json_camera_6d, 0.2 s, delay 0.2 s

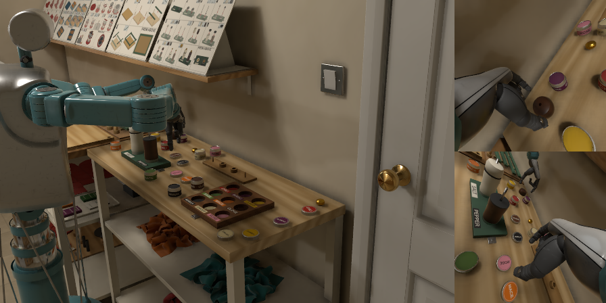R -184 -29 1677, 4 94 33, 23 -33 92, 42, tips 16 7 124, 15 86 125, 6 43 74. L -240 -114 2116, 6 98 19, -99 9 -12, 49, tips 15 -3 124, 15 -90 126, 6 -44 74. Base. Camera 656, -4 -94 -34
{"right": {"position": [-0.184, -0.029, 1.677], "rotation": [-0.972, -0.040, 0.232, 0.232, -0.329, 0.915], "gripper": 0.042, "thumb": [0.016, 0.007, 0.124], "index": [0.015, 0.086, 0.125], "middle": [0.006, 0.043, 0.074]}, "left": {"position": [-0.240, -0.114, 2.116], "rotation": [0.130, 0.185, -0.974, -0.990, 0.085, -0.116], "gripper": 0.049, "thumb": [0.015, -0.003, 0.124], "index": [0.015, -0.090, 0.126], "middle": [0.006, -0.044, 0.074]}, "base": [0.000, 0.000, 0.000]}

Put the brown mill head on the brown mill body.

{"right": {"position": [-0.185, -0.029, 1.677], "rotation": [-0.972, -0.039, 0.233, 0.233, -0.327, 0.916], "gripper": 0.042, "thumb": [0.015, 0.007, 0.124], "index": [0.015, 0.086, 0.125], "middle": [0.006, 0.043, 0.075]}, "left": {"position": [-0.240, -0.104, 2.119], "rotation": [0.131, 0.186, -0.974, -0.990, 0.085, -0.117], "gripper": 0.045, "thumb": [0.015, -0.007, 0.124], "index": [0.015, -0.087, 0.126], "middle": [0.006, -0.044, 0.073]}, "base": [0.000, 0.000, 0.000]}
